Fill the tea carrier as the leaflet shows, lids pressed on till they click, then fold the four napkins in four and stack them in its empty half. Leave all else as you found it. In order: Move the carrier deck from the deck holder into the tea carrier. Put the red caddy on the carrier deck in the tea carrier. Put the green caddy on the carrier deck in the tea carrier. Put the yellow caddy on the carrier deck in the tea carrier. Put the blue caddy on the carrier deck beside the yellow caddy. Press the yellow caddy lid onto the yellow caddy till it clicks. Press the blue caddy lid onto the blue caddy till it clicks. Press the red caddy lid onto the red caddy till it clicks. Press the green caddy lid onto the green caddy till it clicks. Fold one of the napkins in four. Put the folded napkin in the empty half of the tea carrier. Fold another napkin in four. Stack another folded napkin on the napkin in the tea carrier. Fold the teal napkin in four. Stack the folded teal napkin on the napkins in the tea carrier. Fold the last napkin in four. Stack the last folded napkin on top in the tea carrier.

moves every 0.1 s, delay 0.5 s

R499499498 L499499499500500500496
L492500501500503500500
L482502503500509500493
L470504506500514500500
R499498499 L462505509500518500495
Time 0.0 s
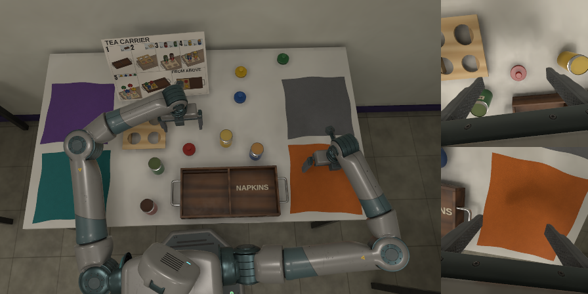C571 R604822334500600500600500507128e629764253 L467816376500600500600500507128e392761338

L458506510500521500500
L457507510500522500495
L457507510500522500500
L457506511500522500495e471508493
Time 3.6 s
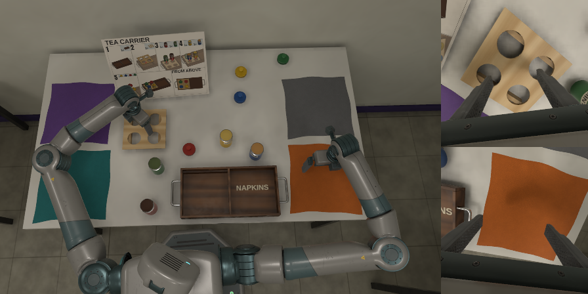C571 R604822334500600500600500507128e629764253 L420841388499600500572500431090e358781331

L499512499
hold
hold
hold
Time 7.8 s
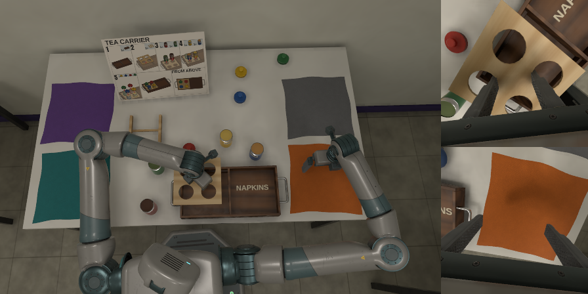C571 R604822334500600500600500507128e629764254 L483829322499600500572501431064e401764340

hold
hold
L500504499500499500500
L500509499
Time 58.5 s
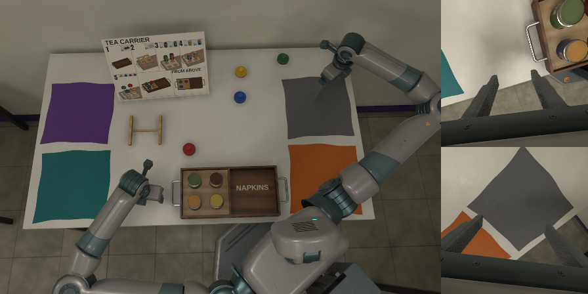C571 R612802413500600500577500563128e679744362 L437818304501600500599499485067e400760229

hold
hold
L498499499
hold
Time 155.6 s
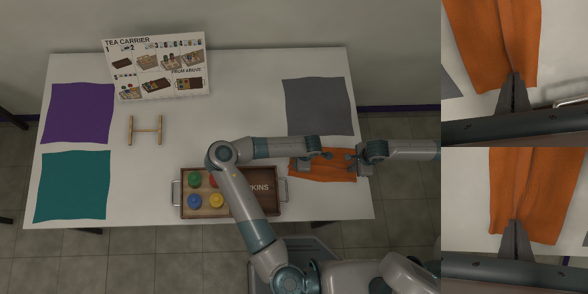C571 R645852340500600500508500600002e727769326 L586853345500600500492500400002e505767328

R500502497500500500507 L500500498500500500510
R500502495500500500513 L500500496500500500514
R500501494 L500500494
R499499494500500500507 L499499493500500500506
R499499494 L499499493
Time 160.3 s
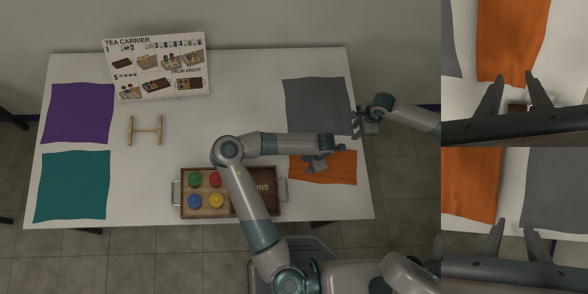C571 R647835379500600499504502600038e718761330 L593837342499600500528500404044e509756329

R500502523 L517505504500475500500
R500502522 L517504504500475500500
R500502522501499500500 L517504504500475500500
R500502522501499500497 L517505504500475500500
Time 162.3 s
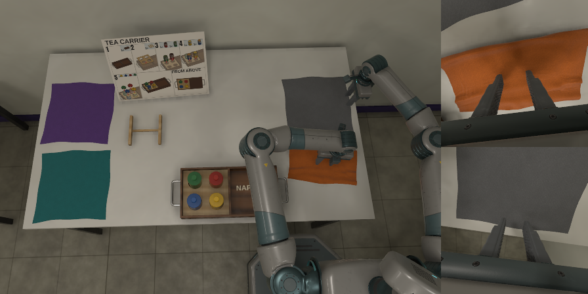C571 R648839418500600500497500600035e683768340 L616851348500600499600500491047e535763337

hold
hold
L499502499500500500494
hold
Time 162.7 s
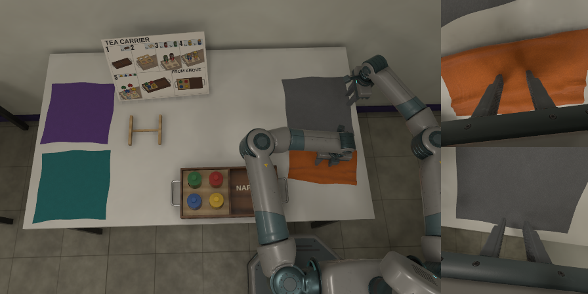C571 R648839418500600500497500600035e683768340 L617854348500600500600500491047e535765338

hold
hold
L500502499500500500492
hold
hold
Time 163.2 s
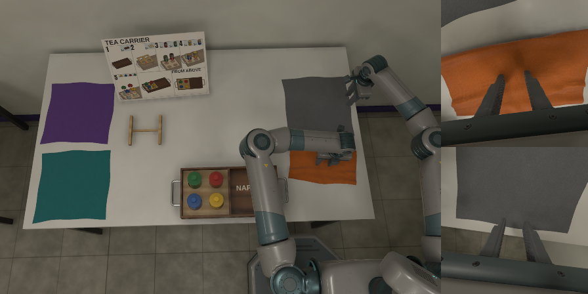C571 R648839418500600500497500600035e683768340 L617854348500600500600500491041e535765338

hold
L499502499500500500494
hold
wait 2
L499502499500500500492
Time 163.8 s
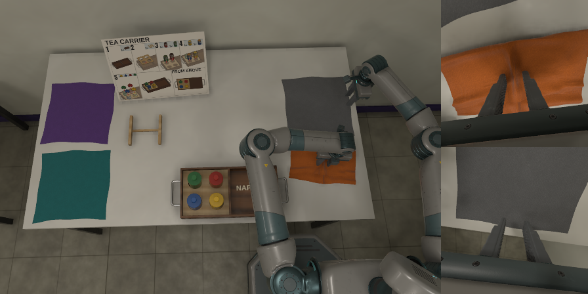C571 R648839418500600500497500600035e683768340 L617854348500600500600500492033e535765338

hold
hold
hold
L500502499500500500493
hold
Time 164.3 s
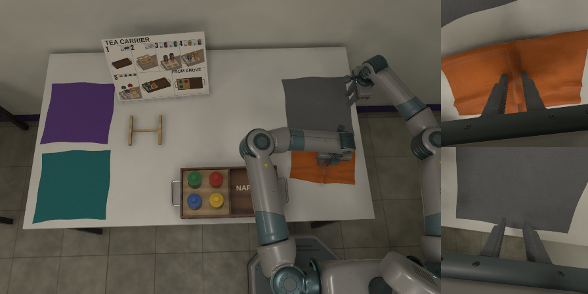C571 R648839418500600500497500600035e683768340 L617854348500600500600500492027e535765338

hold
hold
L499502498500500500495
hold
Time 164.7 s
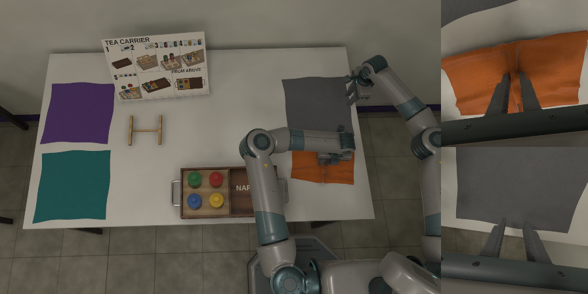C571 R648839418500600500497500600035e683768340 L617854348500600500600500492014e535765338

hold
hold
L499502499500500500495
hold
hold
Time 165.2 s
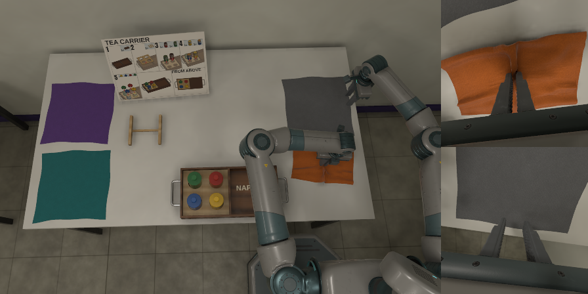C571 R648839418500600500497500600035e683768340 L617854348500600500600500492008e535765338

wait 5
L499495499
L499487499
L499480499
L500475498
L500474498
L500474498
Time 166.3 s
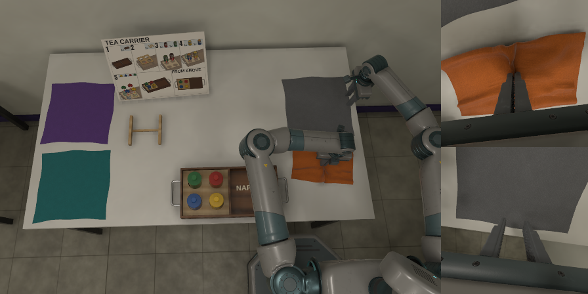C571 R648839418500600500497500600035e683768340 L617854348500600500600500492003e535766338

L500475499
L500476499
L500483499e502489499
hold
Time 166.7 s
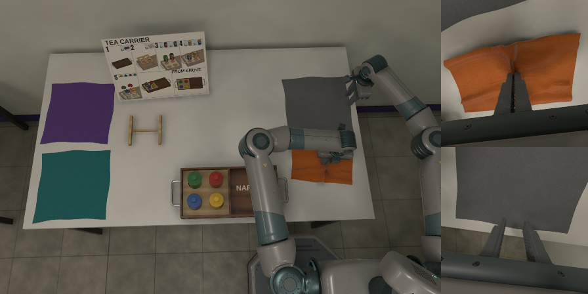C571 R648839418500600500497500600035e683768340 L616849348500600500600500492003e534763337

hold
hold
hold
L500490499
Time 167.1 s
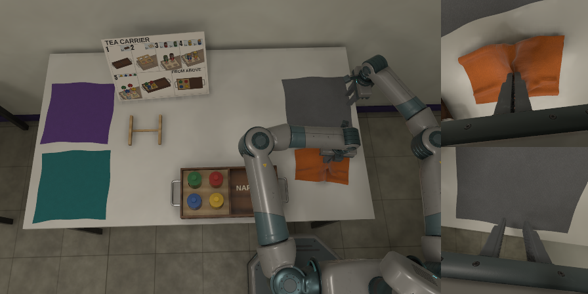C571 R648839418500600500497500600035e683768340 L616841348500600500600500492003e534758337

L500482499
L500474499
L499470498
L499468499
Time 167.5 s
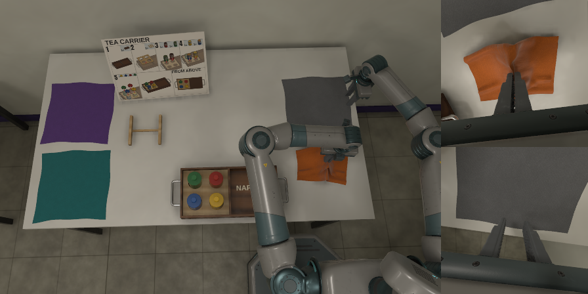C571 R648839418500600500497500600035e683768340 L617839348500600500600500492003e534756337

L499467499
L498468498
L496467497500499501500
L493468496
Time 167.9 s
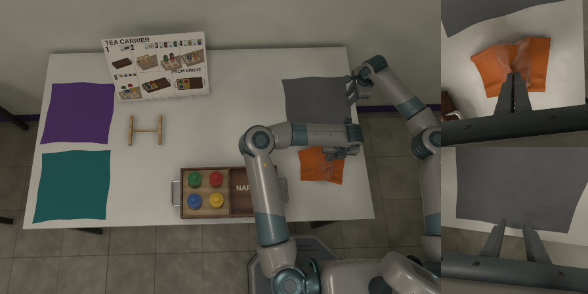C571 R648839418500600500497500600035e683768340 L617834348500600500600500492003e533754336

L491469495500498500500
L488470494e489481492
L486471493500498500500e487483492
L484472492500498500500e486483491
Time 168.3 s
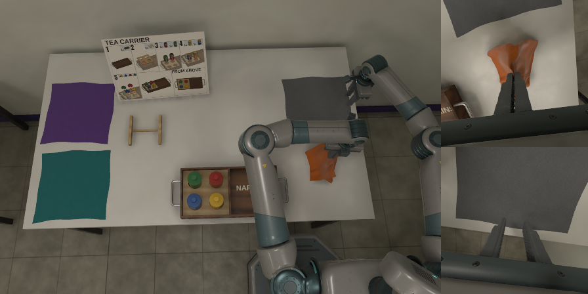C571 R648839418500600500497500600035e683768340 L616824348500600500600500492003e533748335

L483473491500498500500e485488492
L484475491500498500500e485489492
L485478492500498500500e487491493
L489484494e492493495
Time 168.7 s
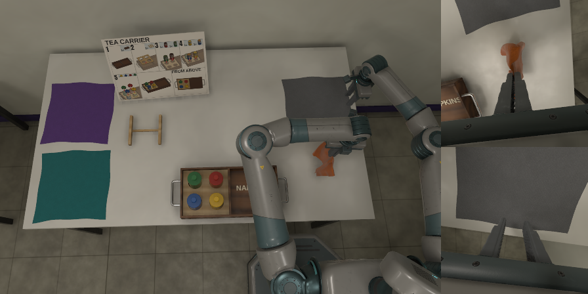C571 R648839418500600500497500600035e683768340 L613814347500600500600500493003e530742333

hold
hold
hold
hold
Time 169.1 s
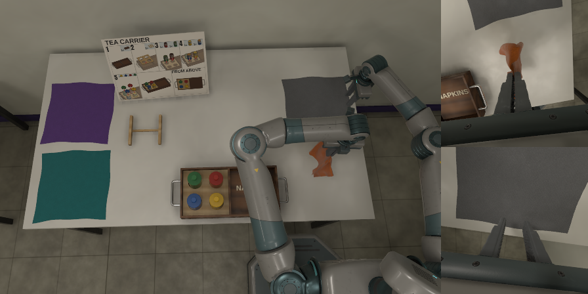C571 R648839418500600500497500600035e683768340 L608806345500600500600500496003e525737330

hold
hold
L496503490500499500500
L492507482
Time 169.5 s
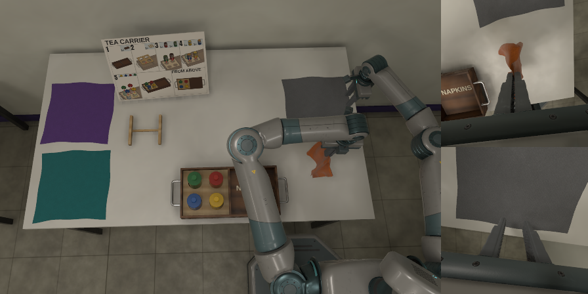C571 R648839418500600500497500600035e683768340 L606803344500600500600500497003e523735328

L488510474500498500500
L486511470500498500500
L485512468
L485513468499498500500
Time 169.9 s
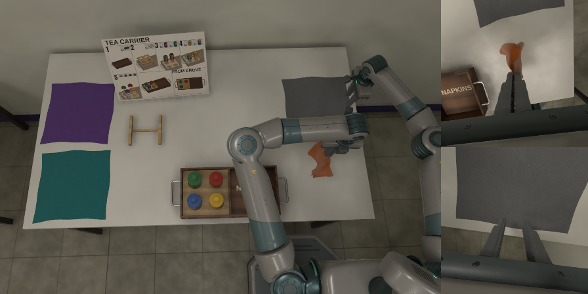C571 R648839418500600500497500600035e683768340 L606803344500600500600500497003e523735328

L485513468499498500500
L484513468499498500500
L482512470500498500500
L478512474
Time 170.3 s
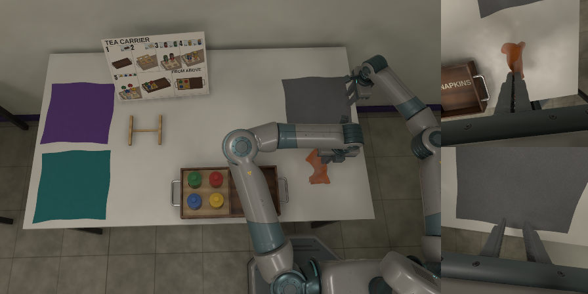C571 R648839418500600500497500600035e683768340 L602806336500600501600500499003e519735327

R500499498 L473511480
L469511486499499500500e470508487
L466510491
L465509495
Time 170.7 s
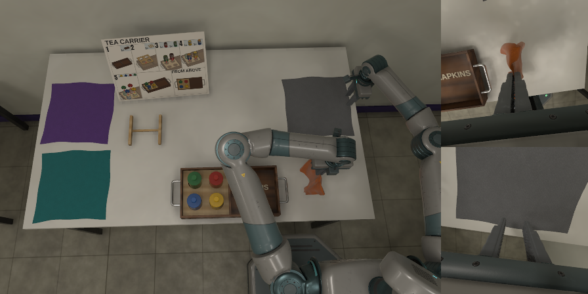C571 R648839418500600500497500600035e683768340 L597810326500600500600500501003e513737326

L465508497
L465508497500500501500
L465508498
L464509498
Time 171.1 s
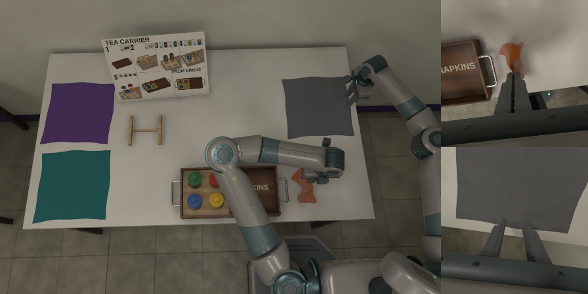C571 R648839418500600500497500600035e683768340 L589814320500600500600500502003e506739323

L465510498
L465510498
L466511498
L466512498
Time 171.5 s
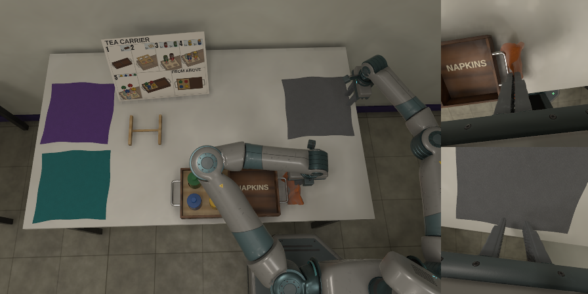C571 R648839418500600500497500600035e683768340 L577817320500600500600500502003e494742317

L466514497500500500500
L467515498
L468516498500500499500
L469517498501500498500e472517468
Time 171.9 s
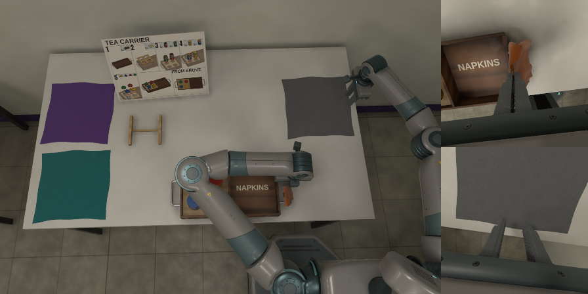C571 R648839418500600500497500600035e683768340 L566821319500600500600500502003e483746310

L470518498501500497500e471517465
L471519498501500497500
L474518498500500497500
L476517498500500497500
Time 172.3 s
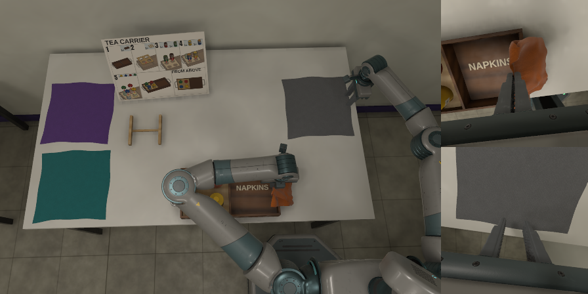C571 R648839418500600500497500600035e683768340 L555826319501600500600499502003e473752301

L484511498
L492506499
hold
hold
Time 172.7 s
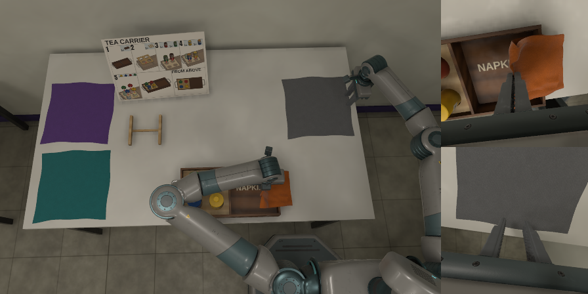C571 R648839418500600500497500600035e683768340 L545832319504600500600496502003e464758290

hold
hold
hold
hold
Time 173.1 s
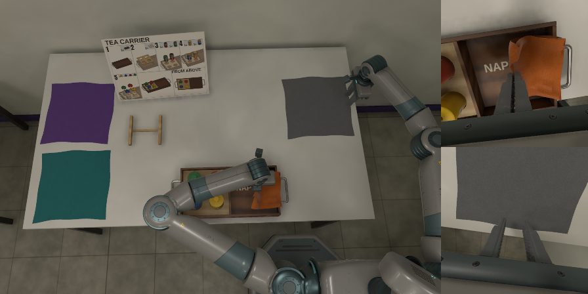C571 R648839418500600500497500600035e683768340 L540836319507600500600493502003e459762283

L501498499
L502498499
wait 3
L496503499500500498500
L491507499500500496500
L486511498500499494500
L483512498501499494500
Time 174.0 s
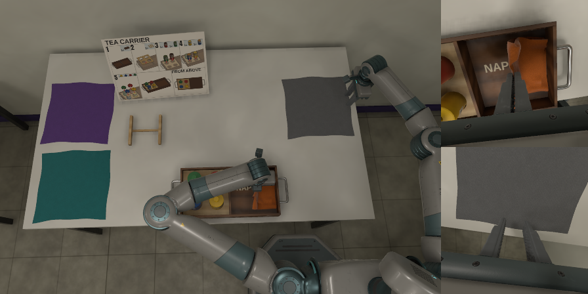C571 R648839418500600500497500600035e683768340 L540836319506600500600494502003e459762283

L483513498501500494500
L483513498501500494500
L483514499500500494500
L483514498500500494500
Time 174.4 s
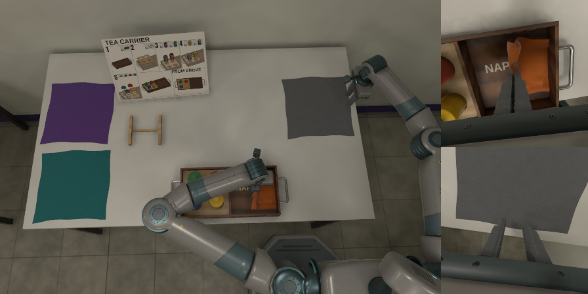C571 R648839418500600500497500600035e683768340 L538837319509600500600491502003e458763280

L483514498501500494500
L483514498501500493500
L484513498501500493500
L486512499500500493500
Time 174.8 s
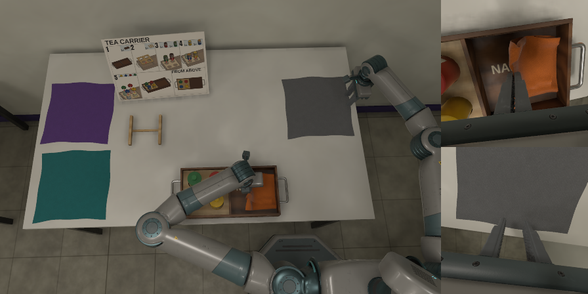C571 R648839418500600500497500600035e683768340 L532841318516599500599484502003e453767270

L491508499500500495500
hold
hold
hold
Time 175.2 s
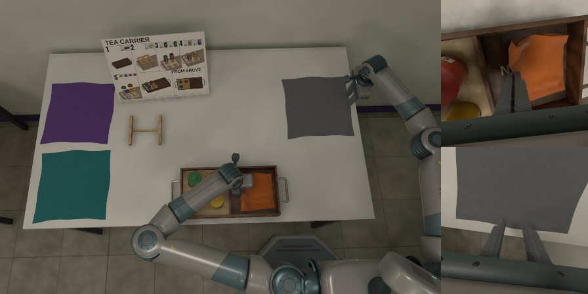C571 R648839418500600500497500600035e683768340 L527846318523597501597477502003e450770261

hold
hold
L502499499500500500510
L504498499500500500519
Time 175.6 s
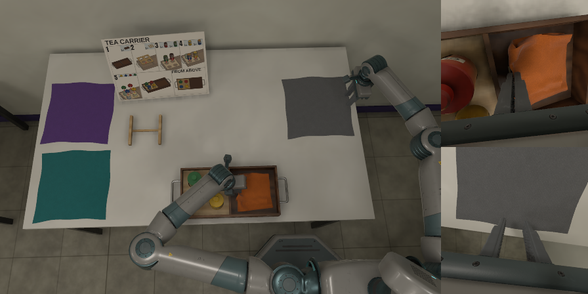C571 R648839418500600500497500600035e683768340 L524849318529596500596471502003e448772255

L506498499
L506499499
hold
hold
L502498499
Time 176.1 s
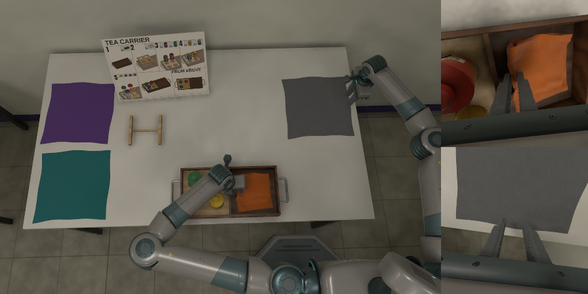C571 R648839418500600500497500600035e683768340 L524849318529596501596471502020e448772255

hold
hold
hold
L500494499
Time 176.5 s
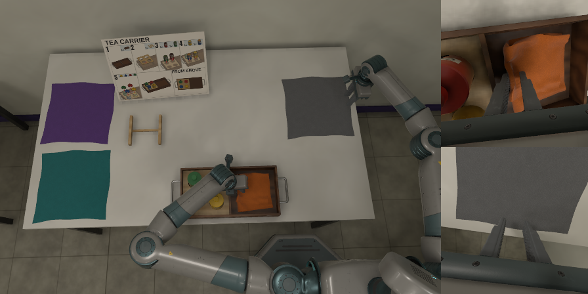C571 R648839418500600500497500600035e683768340 L525849318529596500596471502022e448772256

L498488499
L497483499
L497480499500500501500
L498476500500501505500
L500471501500503510503
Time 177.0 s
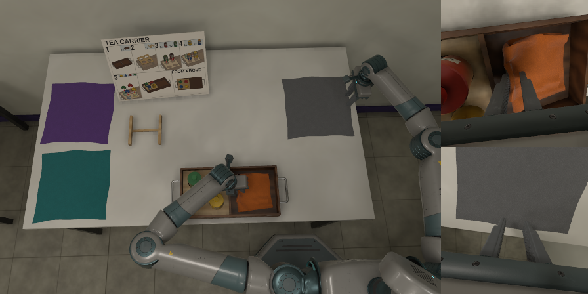C571 R648839418500600500497500600035e683768340 L525849318529596500596471502022e448772256

L502467502500505515500e509482533
L504464503501505518500
L504464502501505519500
L504467502500505517500
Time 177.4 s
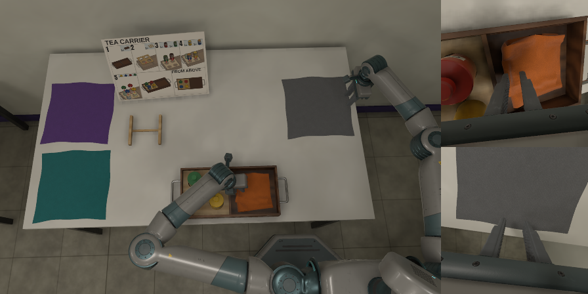C571 R648839418500600500497500600035e683768340 L524844318528596500596472502022e448771255

L503476501500504512500
hold
hold
L500498499500500501500
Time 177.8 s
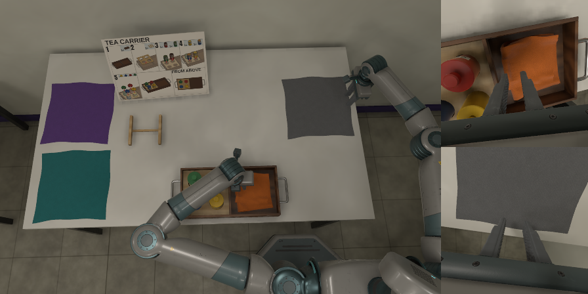C571 R648839418500600500497500600035e683768340 L524834319513599500599487497025e450767262

hold
L501499499
L502499501500501500503
L508499509500504500500
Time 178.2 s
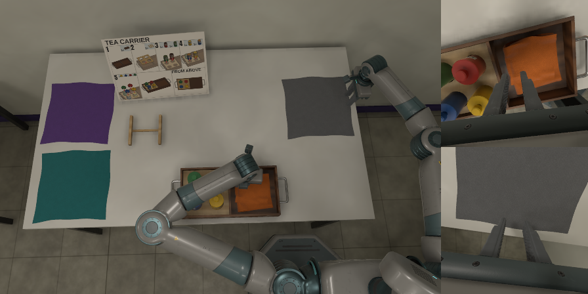C571 R648839418500600500497500600035e683768340 L525827320500600500600500493025e454761272

L514499521500509500500
L522499535500515500500
L527499545500519500500
L531499551500522500500e531491552
L532499554501523500503
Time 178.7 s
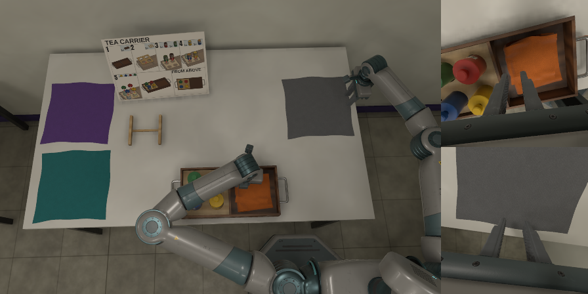C571 R648839418500600500497500600035e683768340 L525826320500600500600500493028e454761273

L533499554501523500500
L533499554501523500500
L533500554501523500500
L533501554501523500500
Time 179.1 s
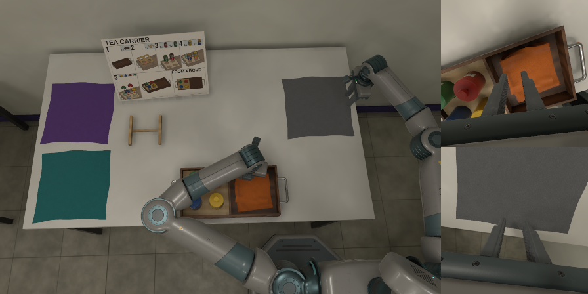C571 R648839418500600500497500600035e683768340 L530826329500600500598500480028e459759283

L534503554501523500500e542500542
L535503553501523500503
L535505552501524500500
L535506552501524500500
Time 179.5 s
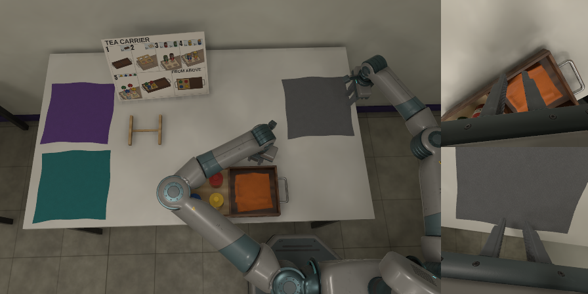C571 R648839418500600500497500600035e683768340 L541827346500600499590500456031e470757299

L535507551502523500500
L536508551502523500500
L536510550501523500500e556509532
L536511550501523500500
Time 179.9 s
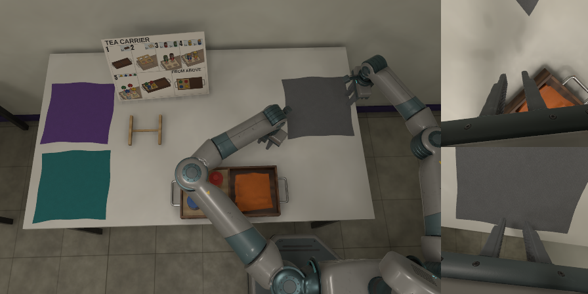C571 R648839418500600500497500600035e683768340 L551828364500600499575499434031e484757313

L536512549501523500500
L537512549502524500500
L537512549502524500500
R500500498 L536514548502523500500
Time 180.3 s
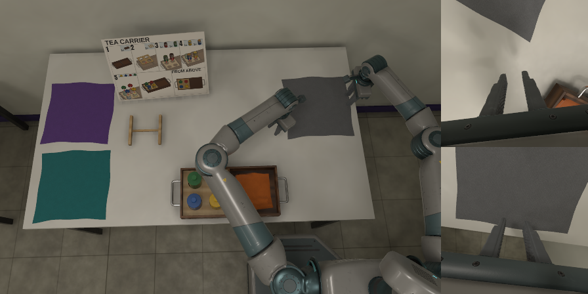C571 R648839418500600500497500600035e683768340 L562830381500600499556499417034e499759324

R500507498 L532519544501521500500
R500515498 L528526537501518500500
R500525498 L519532524501512500500
R500529498 L510534513
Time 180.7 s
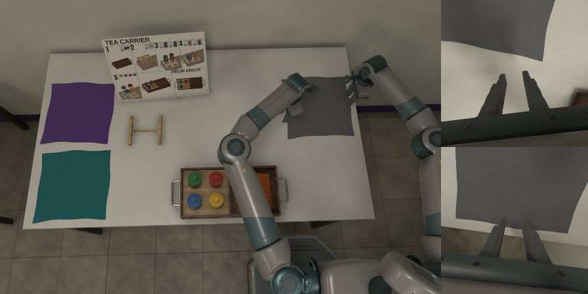C571 R648839418500600500497500600035e683768340 L574834397500600499533499405034e518762333

R500528498e490518501 L502531505
R499524498e489514500 L499526500e509515499
R500519498 L499519499
R500514498 L499514498
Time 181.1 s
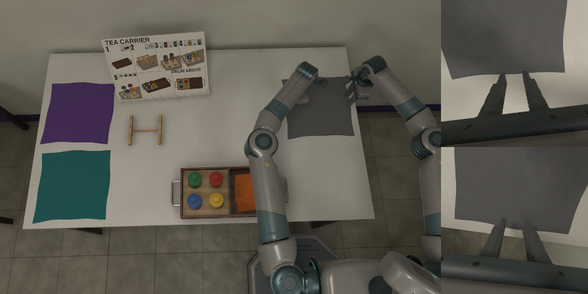C571 R648841418500600500497500600035e683769340 L585840412500600499509499400034e541768339

L500508498
R500504498 L500504498
R500501498
R500501498500500500497
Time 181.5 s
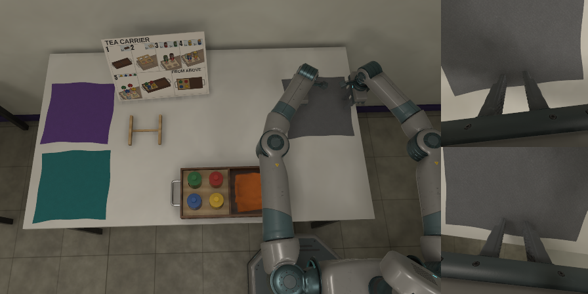C571 R648850418500600500497500600035e682774340 L588850416500600499503499400034e549775339

hold
hold
hold
hold
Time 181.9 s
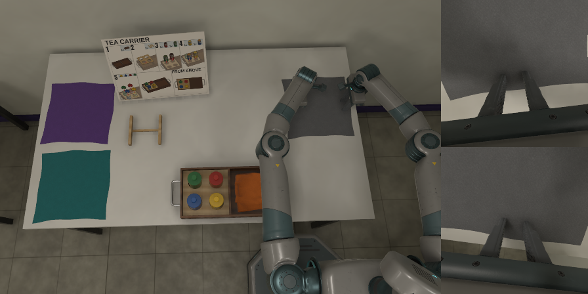C571 R648854418500600500497500600035e682776340 L588854415500600500503500400034e550776339

R500501498500499500496 L500500498500500500494
hold
hold
R500501498500500500500
hold
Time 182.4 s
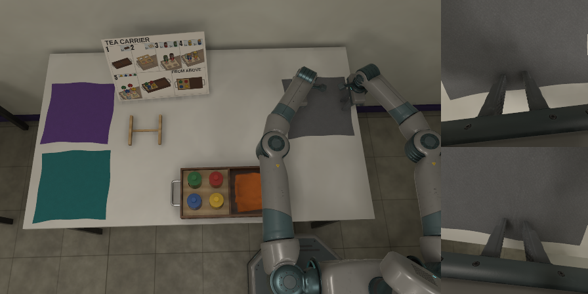C571 R648854418500600500497500600032e682776340 L588854415500600500504500400034e550777339

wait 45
R500501498500500500494 L499501498500500500494
hold
hold
hold
R500501498500500500494 L500501498500500500495
